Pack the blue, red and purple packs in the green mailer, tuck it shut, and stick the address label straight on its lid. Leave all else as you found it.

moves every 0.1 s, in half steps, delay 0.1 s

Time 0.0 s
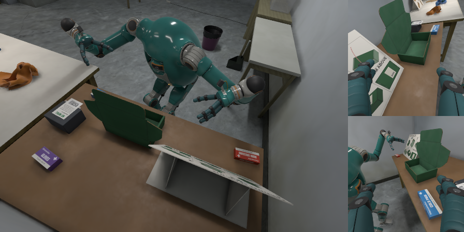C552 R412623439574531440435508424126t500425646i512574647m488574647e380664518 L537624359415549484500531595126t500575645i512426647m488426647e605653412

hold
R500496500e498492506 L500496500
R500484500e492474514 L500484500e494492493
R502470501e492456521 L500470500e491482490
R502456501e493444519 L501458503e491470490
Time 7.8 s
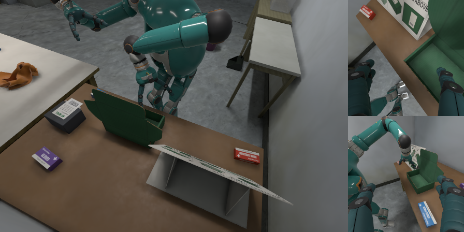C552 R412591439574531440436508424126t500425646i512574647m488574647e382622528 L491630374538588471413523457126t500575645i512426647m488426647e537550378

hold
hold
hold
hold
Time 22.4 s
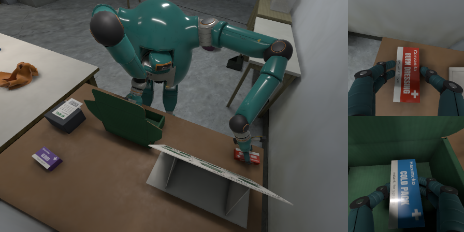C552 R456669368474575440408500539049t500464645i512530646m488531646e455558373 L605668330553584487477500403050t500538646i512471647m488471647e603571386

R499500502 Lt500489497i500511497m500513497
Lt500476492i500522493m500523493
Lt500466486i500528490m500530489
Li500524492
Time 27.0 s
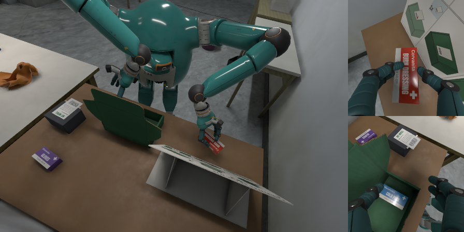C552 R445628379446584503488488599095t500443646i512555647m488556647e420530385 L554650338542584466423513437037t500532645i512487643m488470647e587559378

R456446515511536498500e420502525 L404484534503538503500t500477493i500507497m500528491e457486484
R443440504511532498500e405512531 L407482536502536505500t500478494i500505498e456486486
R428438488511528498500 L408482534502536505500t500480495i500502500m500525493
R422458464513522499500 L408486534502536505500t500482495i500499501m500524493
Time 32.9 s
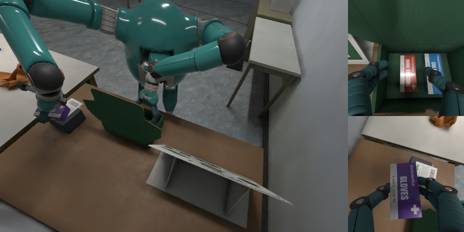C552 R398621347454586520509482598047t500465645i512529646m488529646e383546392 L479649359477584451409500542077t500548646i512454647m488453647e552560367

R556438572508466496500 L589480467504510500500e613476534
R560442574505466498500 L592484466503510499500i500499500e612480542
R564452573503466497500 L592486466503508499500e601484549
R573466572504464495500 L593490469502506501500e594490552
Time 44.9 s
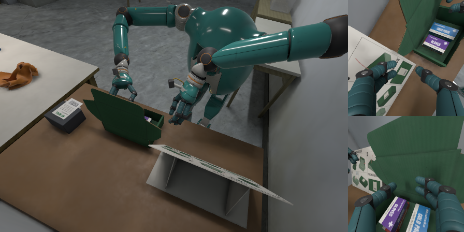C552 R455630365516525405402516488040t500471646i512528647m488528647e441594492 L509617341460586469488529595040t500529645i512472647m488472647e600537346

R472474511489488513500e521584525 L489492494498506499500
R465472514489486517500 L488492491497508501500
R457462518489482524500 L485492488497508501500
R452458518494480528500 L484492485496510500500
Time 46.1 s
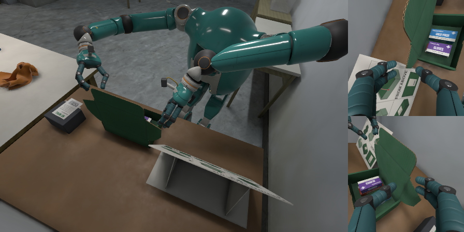C552 R429613371531545416420465452040t500471646i512528647m488528647e442602488 L500613335451583472506535593040t500529645i512472647m488472647e599539345

R475502480522494526500 L493500491499508502500
R479506481521494523500 L492500493497506501500
R482504485520494520500 L494502493497506501500
R486506486521494519500 L493504495499506502500
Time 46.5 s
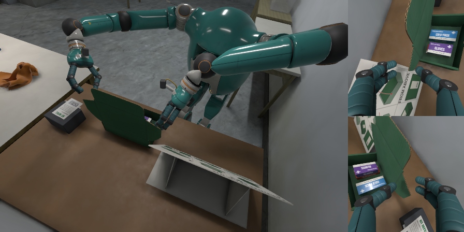C552 R423614368526564427430461441040t500471646i512528647m488528647e442594476 L499613333449582474511536593040t500529645i512472647m488472647e599541344

R488506487519496518500 L493502495499506502500
R490506486518498515500 L493504495499506502500
R492506488516498515500 L495506496499506502500
R496512488513498511500 L494508498
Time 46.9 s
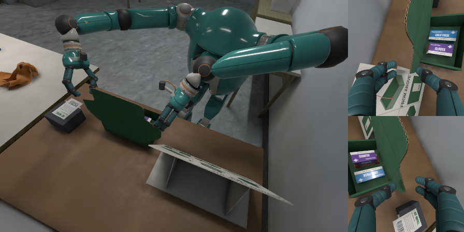C552 R420616365519576438436461433040t500471646i512528647m488528647e443588467 L497614332447581476514537592040t500529645i512472647m488472647e599542343

R498516489510498508500 L494508498
R498514493507498505500
hold
L499500502
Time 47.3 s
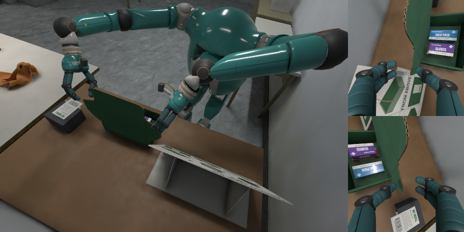C552 R420619363516581443440463430040t500471646i512528647m488528647e445586461 L496616331447581476515537592040t500529645i512472647m488472647e598543342

hold
hold
hold
R501500498e505518493
Re506530489
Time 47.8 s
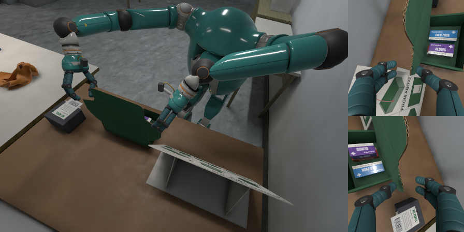C552 R420619363516581443440463430040t500471646i512528647m488528647e445586461 L496616332447581476515537592040t500529645i512472647m488472647e598543343

Re507530488
Re507528488
R500498500e509526486
Re510526485
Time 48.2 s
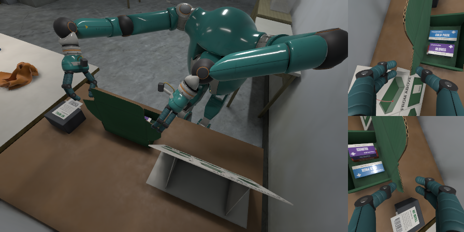C552 R420619363516581443439463430040t500471646i512528647m488528647e446592458 L496616332447581476515537592040t500529645i512472647m488472647e598543343

Re510524485
hold
hold
R500498500499500502500
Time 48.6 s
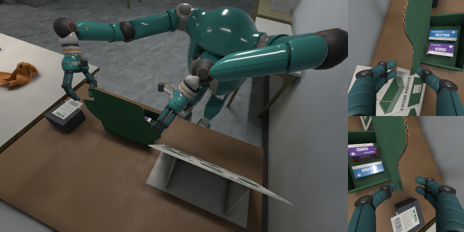C552 R420619363516581443439463430040t500471646i512528647m488528647e448597455 L496616332447581476515537592040t500529645i512472647m488472647e598543343

hold
hold
R501508503t500503500i500497500m500497500 L499508502t500498500i500503500m500503500
R505516504t500505500i500494500m500494500 L499518504t500495500i500505500m500505500
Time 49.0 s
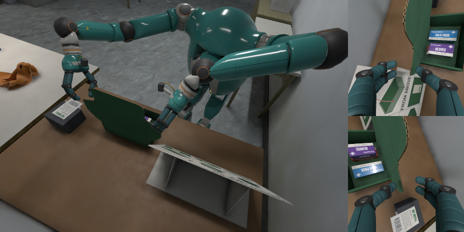C552 R420619363516581443440462430040t500471646i512528647m488528647e448597456 L496616332447581476515537592040t500529645i512472647m488472647e598543343

R507520505500502500500t500505500 L498522506i500505500m500505500
R507520503t500505500i500494500m500494500 L496520505t500495500i500505500m500505500
R506520500t500505500i500494500m500494500 L493518506t500495500i500505500m500505500
R507520498t500505500i500494500m500494500 L492518505t500495500i500505500m500505500
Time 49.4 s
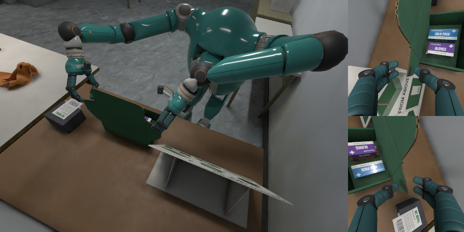C552 R421623364515581443439462430029t500476646i512522647m488522647e448600458 L496620333447581476515537592030t500524645i512477647m488477647e596545342

R508520496t500505500i500494500m500494500 L492518504t500495500i500505500m500505500
R508518495t500505500i500494500m500494500e506516496 L492518504t500495500i500505500m500505500
R508518495t500505500i500494500m500494500 L490518503t500495500i500505500m500505500
R508516496t500505500i500494500m500494500 L493516502t500495500i500505500m500505500
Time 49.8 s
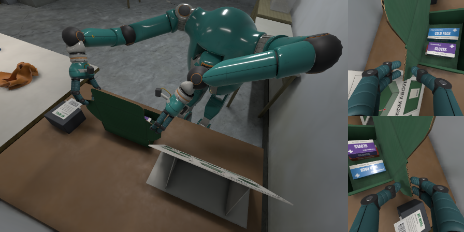C552 R423627363515581443439462430016t500482646i512516647m488516647e448604458 L494624334447581476515537592019t500518645i512483647m488483647e593546342

R503510497t500505500i500494500m500494500 L497512501t500495500i500505500m500505500
R502504501501500498500t500505500i500494500m500494500 L499504502500498500500t500495500i500505500m500505500
R502502505508504495500t500505500i500494500m500493500 L500500504504492500500t500495500i500505500m500505500
R505500508514508490500t500505500i500495499m500499499 L500500506510484497500t500495500i500505500m500505500e489494507
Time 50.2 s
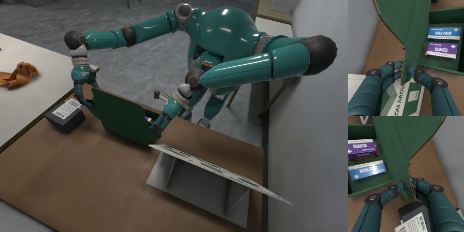C552 R424629363515581443439463430005t500488646i512509647m488510647e449605458 L493626334447581476515537592007t500513645i512488647m488488647e592548342

R507500509517516489500t500501500i500498499m500497499 L501500509514476497500t500501500i500506500m500506500
R507500509518522487500t500513494i500490495m500487494 L500498511517472496500t500499499i500501499m500502499
R510498508516526487500t500523486i500481490m500476488 L500498511518470496500t500488494i500509495m500511494
R511500506513530488500t500531478i500475485m500470482 L498500512518470498500t500474486i500517490m500520489
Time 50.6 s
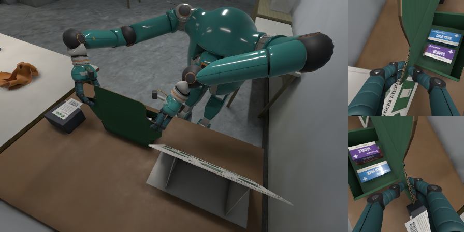C552 R425629365516586451428476434000t500490646i512506647m488510648e449602456 L493626336453585476500527596002t500512646i512493647m488491648e589546343

R511498506511530487500t500530479i500477486m500471483 L497498514519470501500t500468479i500523487m500527484
R511498506510528485500m500470483 L496496511518470503500t500471481
R511498504509528482500i500477487 L495498513518468504500m500528484e488492508
R514500503509530482500 L495498513519468507500
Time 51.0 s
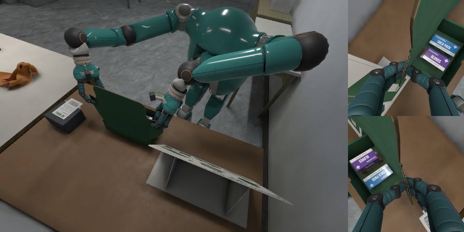C552 R427629367515589456414490450000t500493644i512504646m488508647e449602456 L493626338459588478477514596000t500507644i512495645m488491647e586547344

R515500501506530483500e503510499 L492498514519470507500
R515504499505530481500 L491502514518470509500
R515498499503528480500 L489496511517470511500
R515500499503528480500 L489498511517470513500m500526486
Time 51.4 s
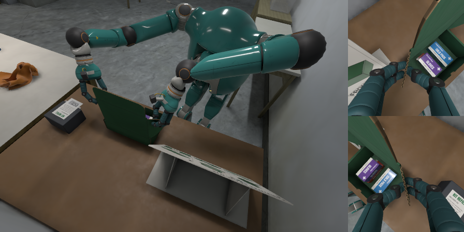C552 R429629368516589458404504471000t500492644i512504646m488508646e449603456 L493626341460589480455500589000t500507644i512495645m488492646e585546345

R515500499501528481500m500473485 L488498510514470514500
R518500498499528480500 L488498510514470514500
R516500497497530480500 L487498512513470516500e498492506
R517500496495530479500 L487498512513470518500i500523486m500524487e496494505
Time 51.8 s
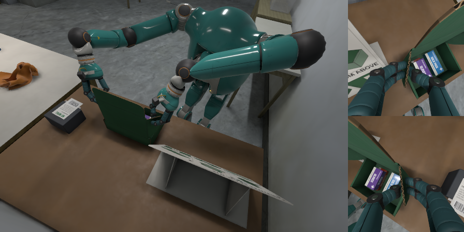C552 R431629368518588456402517493000t500492645i512505646m488506646e449605457 L491626343457588480436485575000t500507644i512495645m488493645e585546345

R517500496494528481500m500475487 L486500510513472518500e496494505
R517500496494526481500 L486500510510472519500e496494505
R517500496492526482500 L486498510508472518500i500523487m500522489
R518502498489524485500 L488500510504474517500
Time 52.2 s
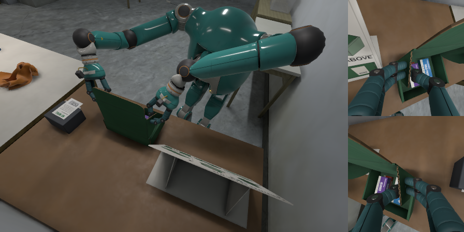C552 R433629368519584449406530515000t500491645i512504646m488506645e449610461 L489626344452584477423471557000t500508645i512495645m488493645e584544346

R518506509481514495500 L494504517492482516500
R518510520473502503500t500532478m500476488e508558559 L499508525481492516500
R518514526469498508500 L503512531475498516500t500470479
R518518526469498508500 L504514534473502515500
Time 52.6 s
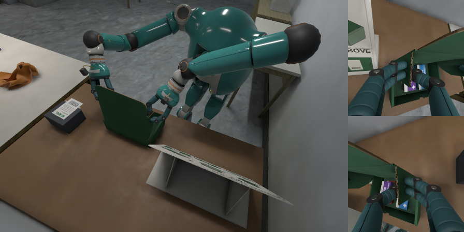C552 R436631370514577437409535522000t500490645i512505646m488506645e450619470 L489627347447578465418465546000t500509645i512494645m488493645e581544348

R519524529470496506500 L506520536474504514500
R520530531470496506500 L507524537474504514500
R522536532470496506500 L509532540473504515500
R521544534472496507500 L508538541473504515500e441546516
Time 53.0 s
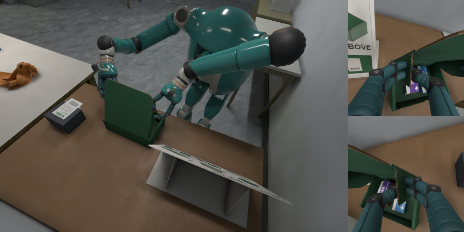C552 R438634377508562422406531515000t500490645i512504646m488506646e454631486 L492631353441564450421469553000t500509645i512494645m488493645e574548349

R520550531472494507500 L507544539474506514500e436550523
R517552528474492507500 L504546534472508511500
R513552522479492511500 L503546527474508505500
R510552519484492515500 L502546522475508499500
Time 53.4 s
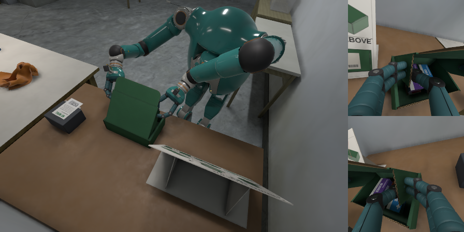C552 R441642383504545411403525508000t500490645i512504645m488506646e464643500 L495639361436546439425474560000t500508645i512494644m488494645e561559353

R508544514490494515500 L501538515478508496500
R505536510495494513500t500533477i500478488m500476487 L498528510484506492500
R502524505499494508500 L495516507491504495500
R501518503504496501500 L494508504499504497500
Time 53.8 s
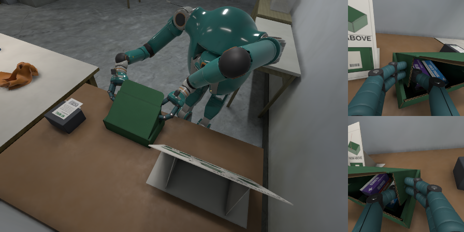C552 R442649386501535406401512504000t500490645i512505645m488505646e471649506 L497647364435536433426487566000t500508645i512494644m488493646e552568359

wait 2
Rt500526484i500483492m500483491 Lt500476485i500517492m500517491
Rt500510496i500494498m500494498 Lt500491496i500506498m500506498
Rt500499500i500501500m500501500 Lt500501500i500499500m500499500
R501512503t500498500i500502500m500502500 Lt500502500i500498501m500498500
